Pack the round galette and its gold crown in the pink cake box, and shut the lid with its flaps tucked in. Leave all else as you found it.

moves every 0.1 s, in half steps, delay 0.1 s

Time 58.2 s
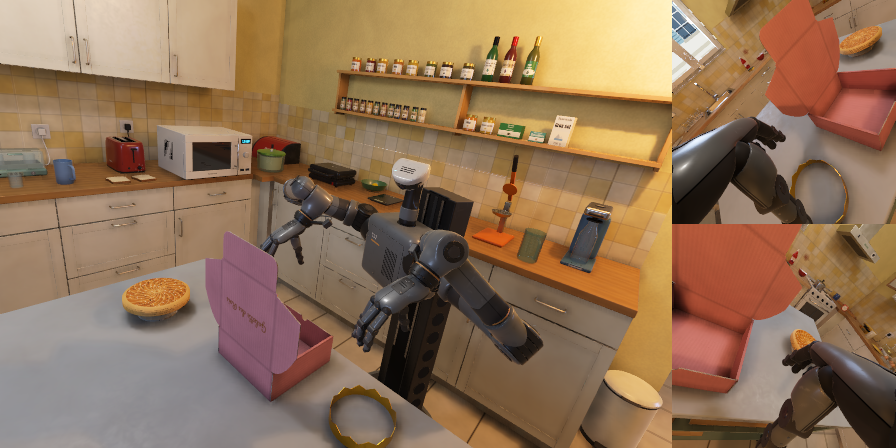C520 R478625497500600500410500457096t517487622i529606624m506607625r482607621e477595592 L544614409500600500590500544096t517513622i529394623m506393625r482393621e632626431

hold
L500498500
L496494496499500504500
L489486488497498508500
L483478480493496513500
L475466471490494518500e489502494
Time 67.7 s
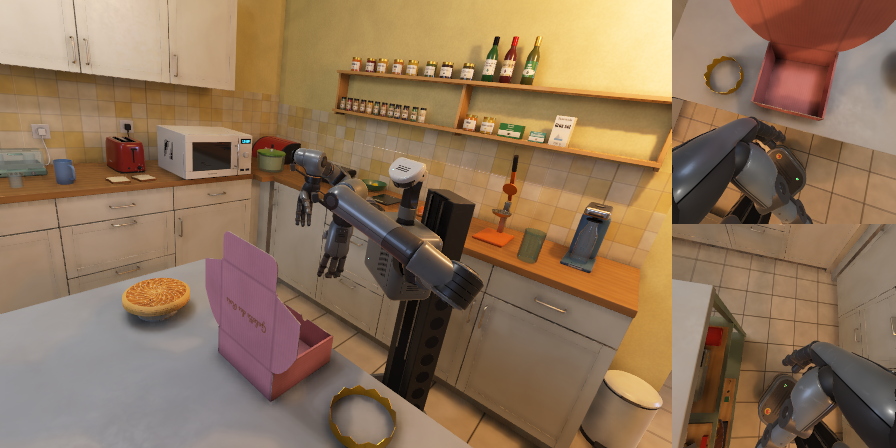C520 R488612571510576436476565573096t517487622i529606623m506607625r482607621e521589660 L507610491482570569494430571096t517513622i529394623m506393625r482393621e580591427

B500500421
L502500501 B500500422
B500500424
B500500429
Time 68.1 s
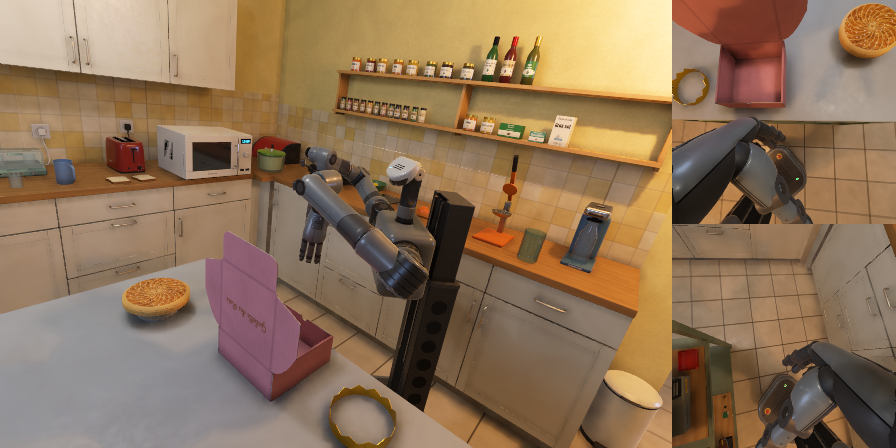C520 R496612598493576435495565576096t517487622i529606623m506607625r482607621e554589675 L494610515501571571513430570096t517513622i529394623m506393625r482393621e544591435

B500500435
B500500443
L500500498 B500500453
B500500463
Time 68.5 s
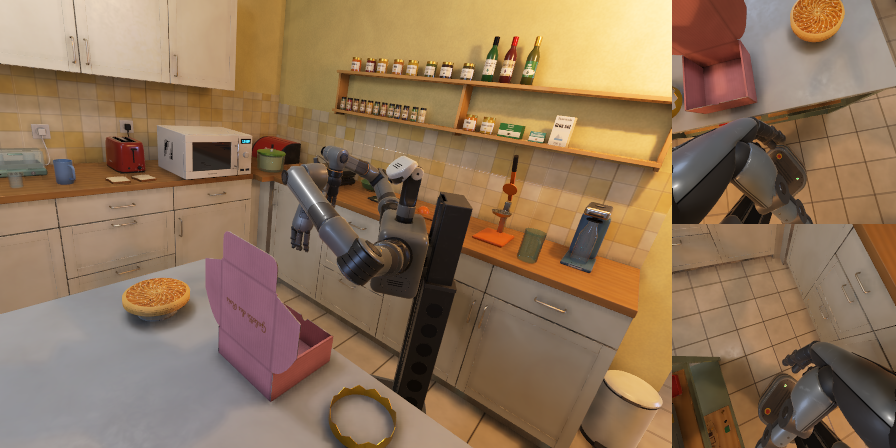C520 R505612613483576437508565576096t517487622i529606623m506607625r482607621e572590679 L489610532513571570525430567096t517513622i529394623m506393625r482393621e527591443

B500500476
R498500498 B500500488
R498500496 L500500496500498500500 B504500494
B514500490
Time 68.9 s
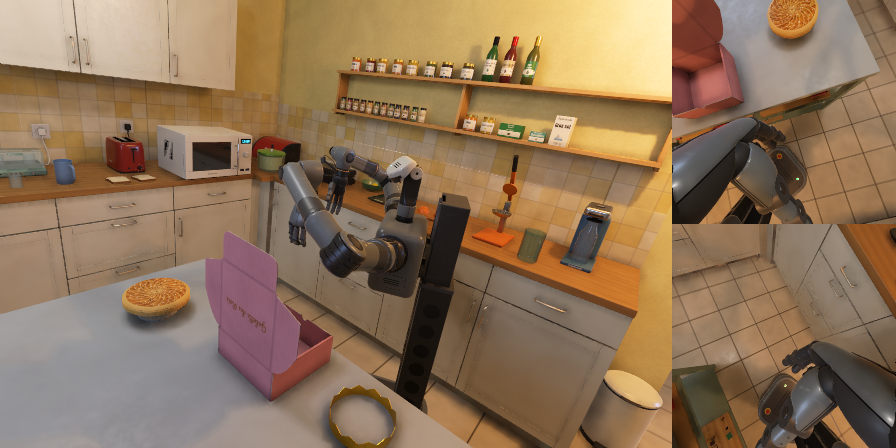C520 R510612620477576439515565575096t517487622i529606623m506607625r482607621e582590681 L488610541519571568530430564096t517513622i529394623m506393625r482393621e519591449

B527499479
B540499467
B551498458
L494502508 B558498454
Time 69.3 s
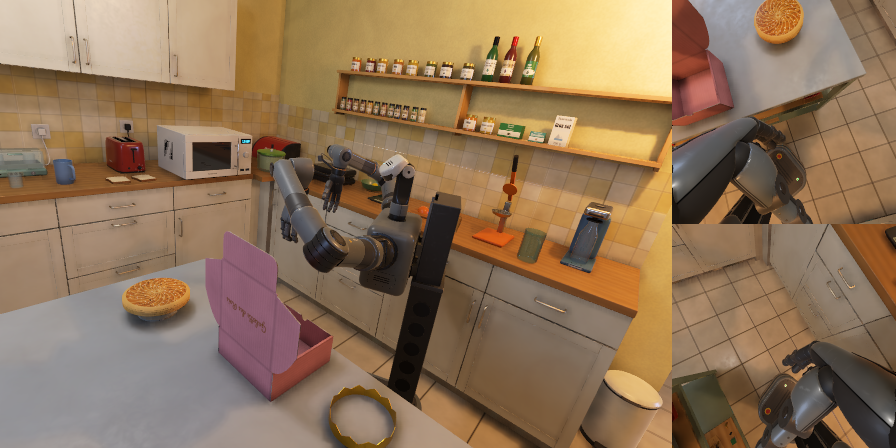C520 R504611626474576441519564574096t517487622i529606623m506607625r482607621e579589684 L478610548521570568533430563096t517513622i529394623m506393625r482393621e503591456

R498500504 B562497450
B562497450
R502500502 B560497452
B554498459
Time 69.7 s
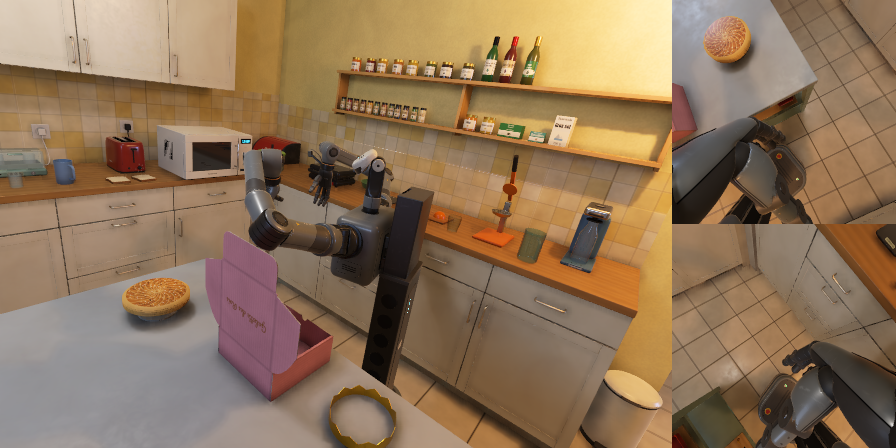C520 R489612651465576445531564570096t517487622i529606623m506607625r482607621e573590696 L450610579533571563543430557096t517513622i529394623m506393625r482393621e456591485

B546498466
B534499473
L505498495 B521499483
R505498495 L506496492 B508500495
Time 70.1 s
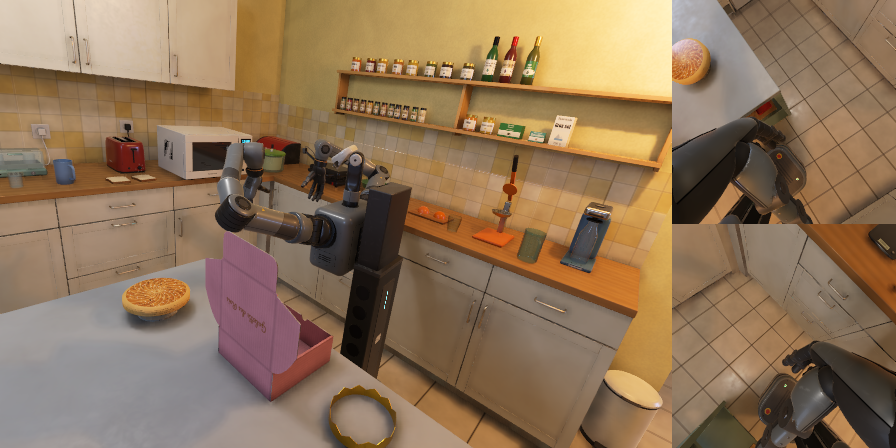C520 R483612666460576449537565567096t517487622i529606623m506607625r482607621e571590701 L437611598539571559548430553096t517513622i529394623m506393625r482393621e438591500

L506496492 B502500504
B500500512
R500498498 B501500519
B502500526
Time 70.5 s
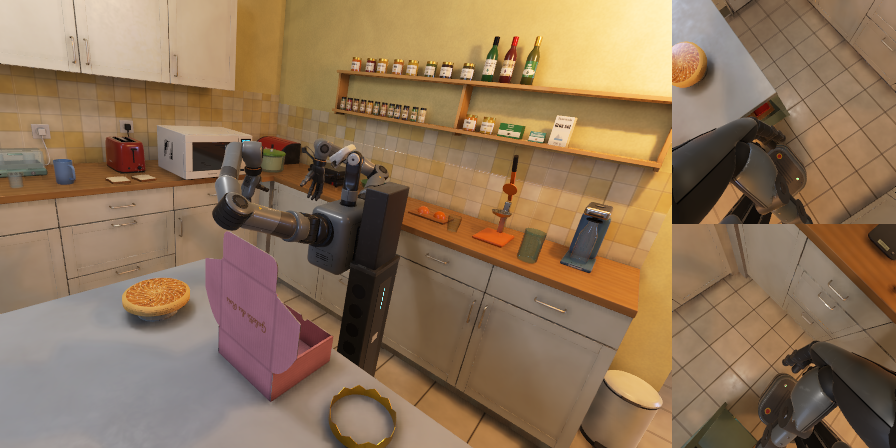C520 R481612666460576449537565567096t517487622i529606623m506607625r482607621e568590702 L436610598538571560548430552096t517513622i529394623m506393625r482393621e437591501

B504500532
L500500498 B504500539
R500500498 B505500545
B505500551
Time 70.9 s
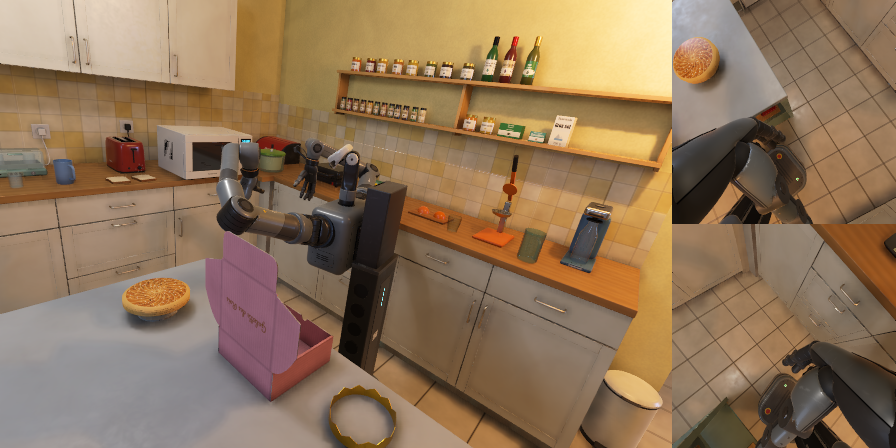C520 R470612661466576445529565570096t517487622i529606623m506607625r482607621e551590706 L433610587531571563542430558096t517513622i529394623m506393625r482393621e446591490

R498500498 L500500498 B506500557
B506500563
L500500498 B507500568
B507500572
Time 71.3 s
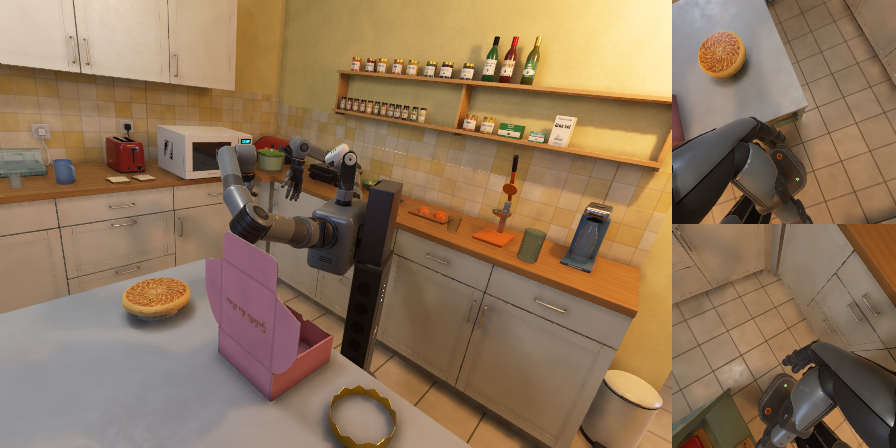C520 R457612651474576440519565574096t517487622i529606623m506607625r482607621e532590708 L431610573522571567533430563096t517513622i529394623m506393625r482393621e457591479

B508500576
B508500579
B508500583
B508500585
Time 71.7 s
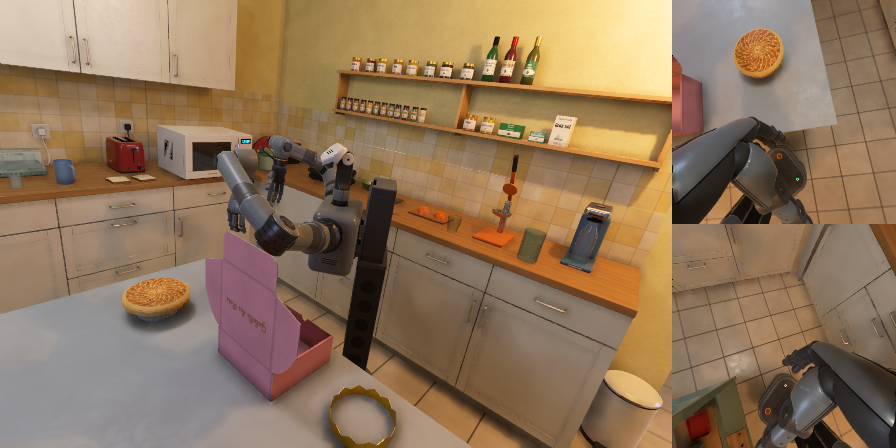C520 R438612630490576436500565576096t517487622i529606623m506607625r482607621e493590703 L432610548504571571516430569096t517513622i529394623m506393625r482393621e485591463

B509500587
R501500498 B509500587
R500500500500498500500 B509500588
R500500500 B509500588
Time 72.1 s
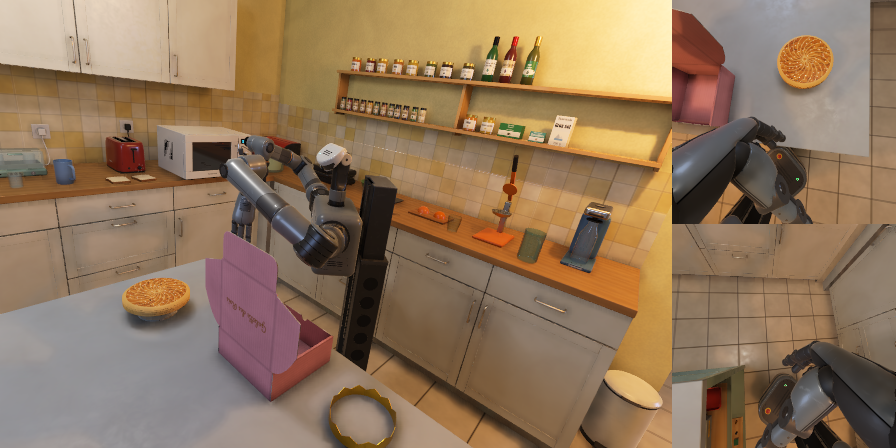C520 R426612605506576435481565574096t517487622i529606623m506607625r482607621e460590689 L440610524486571570498430571096t517513622i529394623m506393625r482393621e512591455

L503500499 B509500587
B508500585
B508500583
B508500580
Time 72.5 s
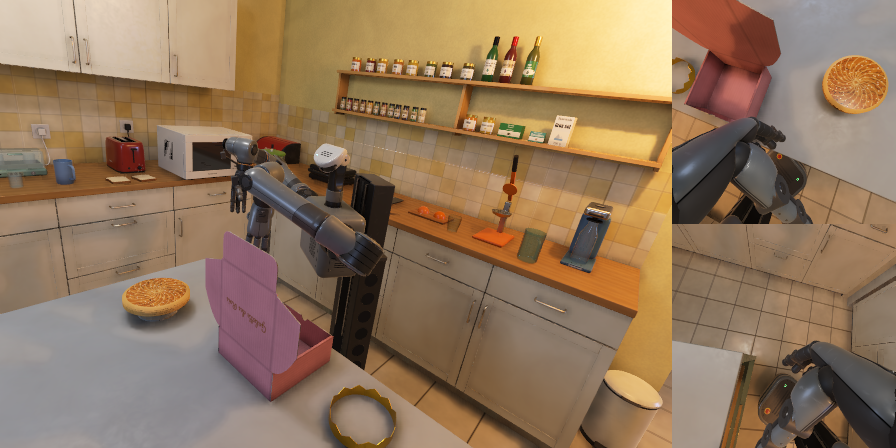C520 R420612581521576438464565568096t517487622i529606623m506607625r482607621e438590674 L452610505472571565483430569096t517513622i529394623m506393625r482393621e534591453

B508500577
B508500573
B507500568
B507500563
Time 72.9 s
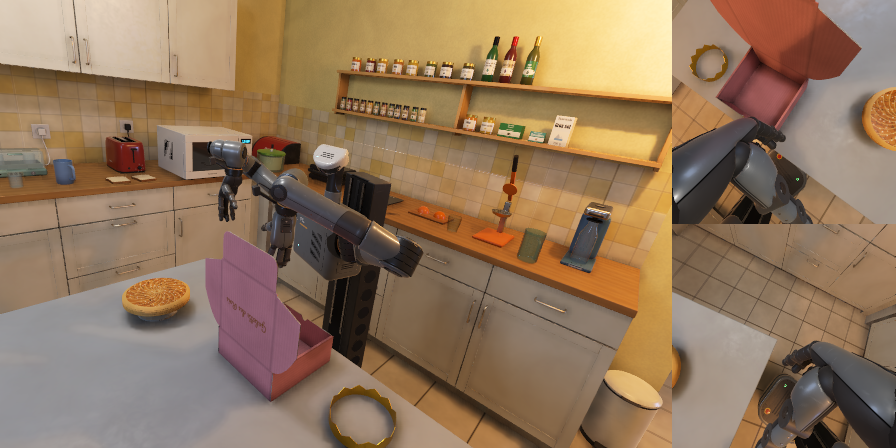C520 R420612553536576446449565557096t517487622i529606623m506607625r482607621e412590645 L470610488456571556466430563096t517513622i529394623m506393625r482393621e565591459

B506500557
L498498501 B506500551
R499500503 B505500545
B504500538
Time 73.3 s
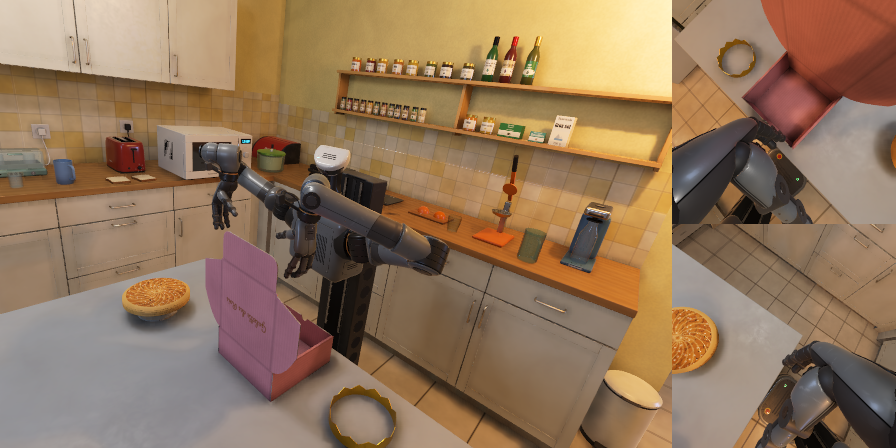C520 R423612537543576451441564548096t517487622i529606623m506607625r482607621e404590629 L482610480448571549457430557096t517513622i529394623m506393625r482393621e578591464

B503500531
L501500502 B503500523
R501500502500502500500 L499500503 B502500516
R499500503 B501500509
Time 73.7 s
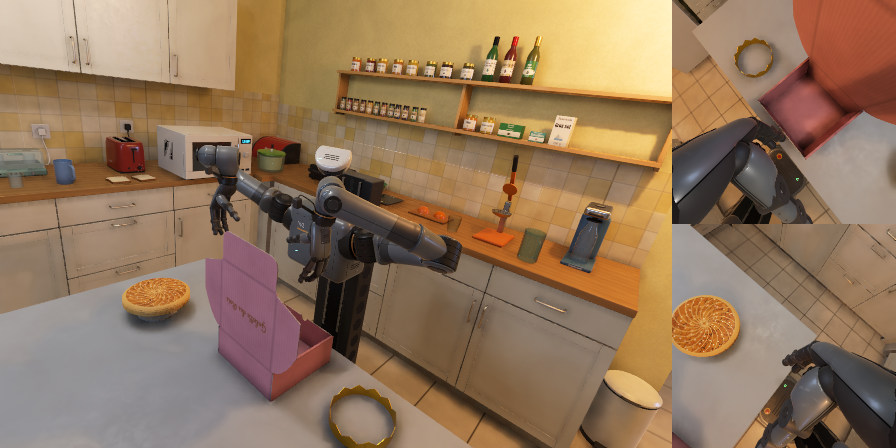C520 R427612527548576456436564542096t517487622i529606623m506607625r482607621e398590617 L491610476444570543452430552096t517513622i529394623m506393625r482393621e588591469

hold
hold
hold
hold
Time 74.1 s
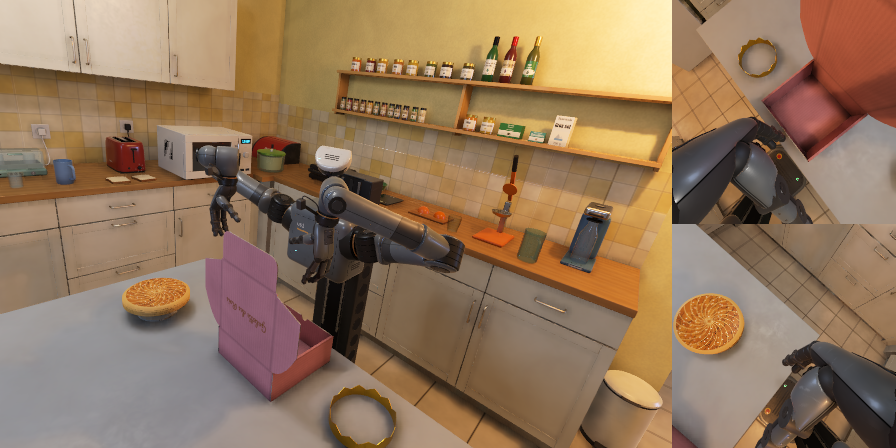C520 R427612526548576456436564542096t517487622i529606623m506607625r482607621e397590615 L492610475443571542451430552096t517513622i529394623m506393625r482393621e589591470

hold
Lt502499500i500498499 B500500500
Lt521491502i501489495m500493499r500498499
Lt548457496i502479488m500481495r499488495
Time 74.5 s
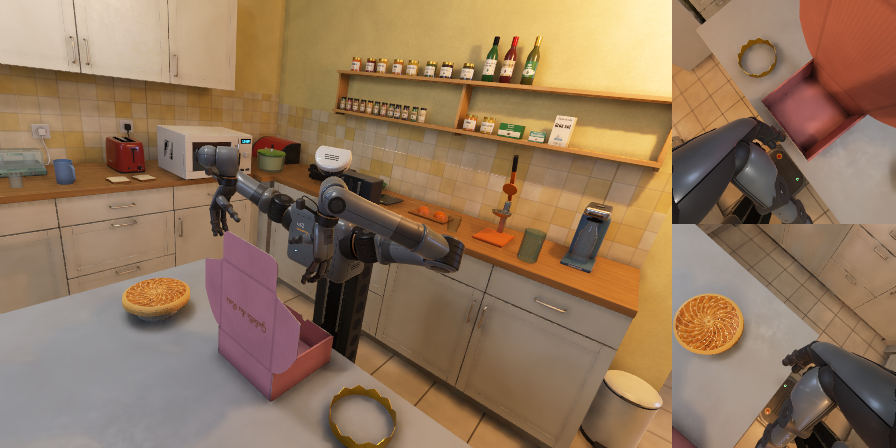C520 R427612526548576456436565542096t517487622i529606623m506607625r482607621e397590615 L492610475443571543451430552096t517512622i529394623m506393625r482393621e589591470

Lt553425478i504466475m500464485r498477489
Lt531418465i504470474m500465481r497471482
Lt507445471m500475481r497473478
Lt496474485i501492490m500487487r498483483
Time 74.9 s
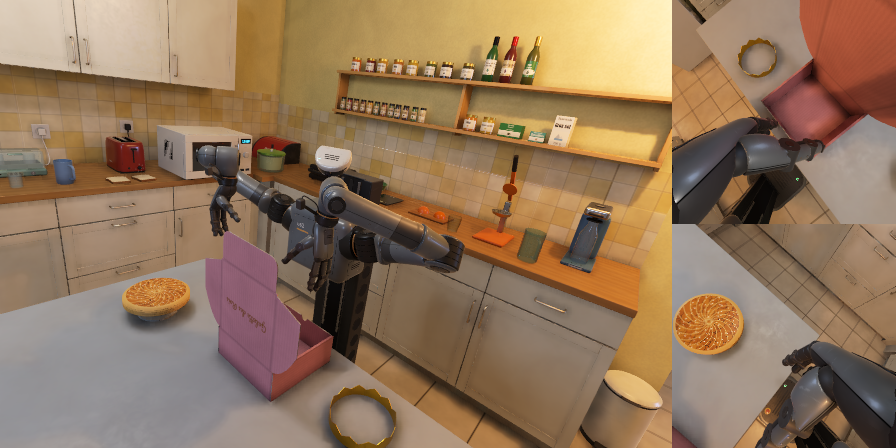C520 R427612526548576456436565542096t517487622i529606623m506607625r482607621e397590615 L492610475443571542451430552060t578432598i533358598m506353608r479365606e589591470

Lt498492495m500493492
Lt496493496
Rt502501500i500502499 Lr500499499
Rt521510502i501511495m500507499r500502499
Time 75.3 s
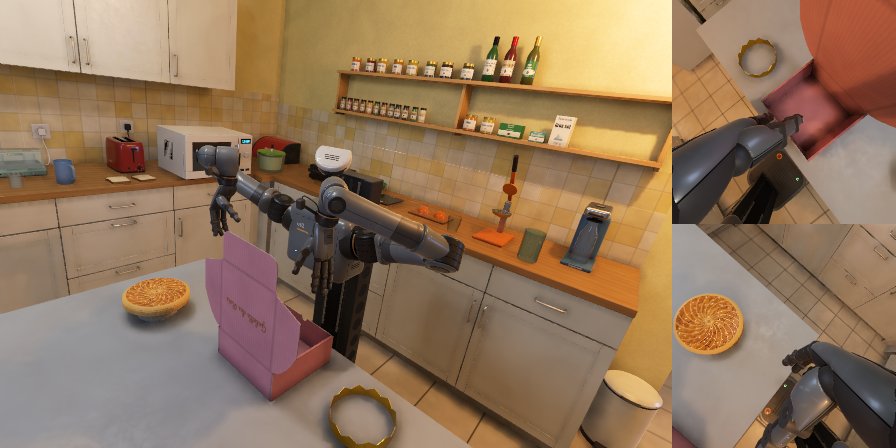C520 R427612526548576456436565542096t517487622i529606623m506607625r482607621e397590615 L492610475443571542451430552049t573416587i533356595m506343597r478353593e589591470

Rt548544496i502522487m500519495r499512495
Rt554575478i504534475m500536485r498524488
Rt531581465i504530474m500535481r497530482
Rt507555471m500525481r497525480
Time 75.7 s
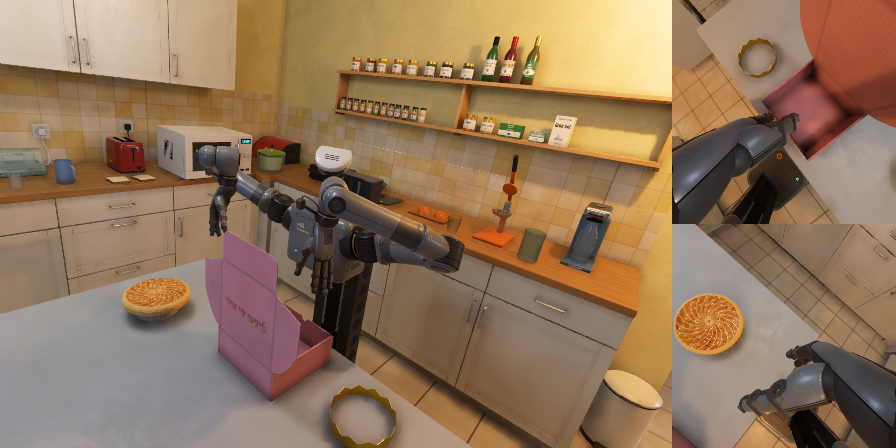C520 R427612526548576456436565542076t575543611i532633607m506637615r480626613e397590615 L492610475443571542451430552047t571413586i533356595m506343597r478352593e589591470

Ri501508491m500513486r498516484
Rt496510494i500503496m500507492
Rt499504496
R497502497t498504497i500497504m500494507r501495506 L494500502i500502502m500504505r500504505
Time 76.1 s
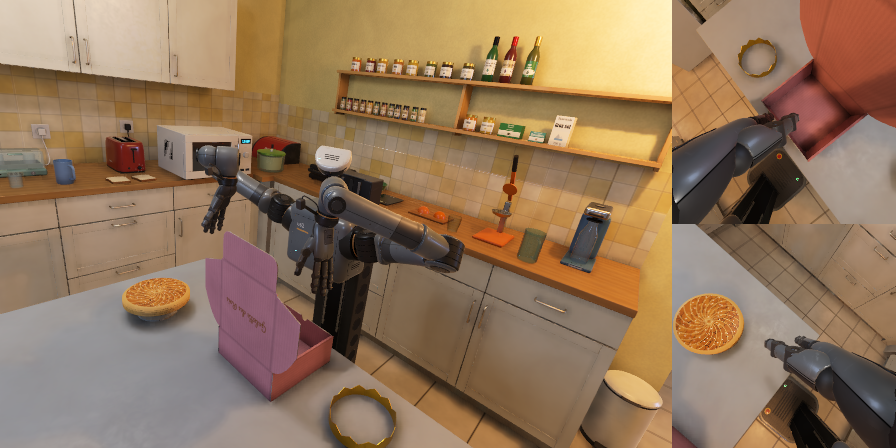C520 R427612526548576456436565542051t573583588i534646593m506657597r478647594e397590615 L492610475443571542451430552047t571413586i533356595m506343597r478352593e589591470

R488504489500496500500i499491510m500488513r501489512 L482502504500498500500i499507508m500510511r501510511
R475510475500492500500t498502499i500500499m500500499r500501499 L463506508500496500500i500498497m500500499r500501501
R459518459500488500500t497502499i500499500m500497504r500498502 L435510515500494500500t499498499i500497496m500503503r500503504
R444524445500484500500t496503499i499495505m500492507r501494505 L414514520500490500500t497497499i500500499m500507507r501507507
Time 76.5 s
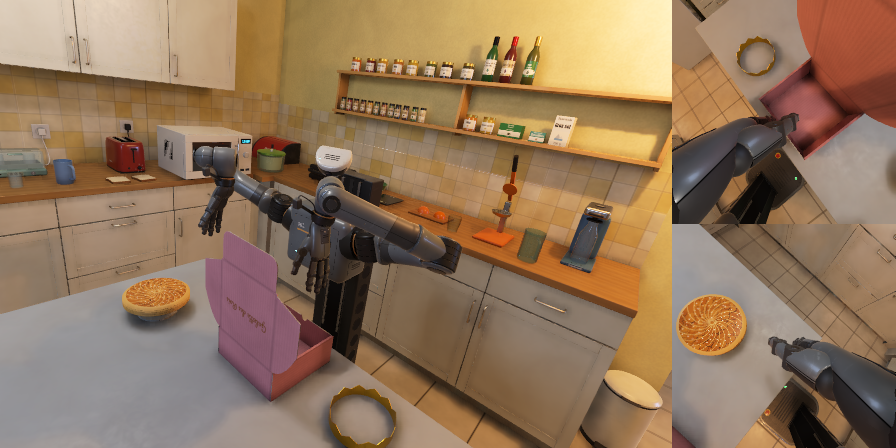C520 R424613522550576458434564539043t571587586i533642597m506651604r478643599e396591611 L487611476442571541450430551042t571413586i533360600m506348602r478357599e580592464

R433528436500482500500t495504499i499490510m500487512r501489510 L400516522500488500500t495496499i500504503m500512512r501511511
R430530432500482500500t495504499i499491509r501492507 L394516522500488500500t497498499m500510509r501508507
R432530432498480501500t502498501i500499501m500503498r500501500 L394516522498488501500t498499499i500501500m500510508r501507505e389494477
R432530432498480501500t505496501m500505496 L394518522499488503500t498499499m500508506r501506504e394488490
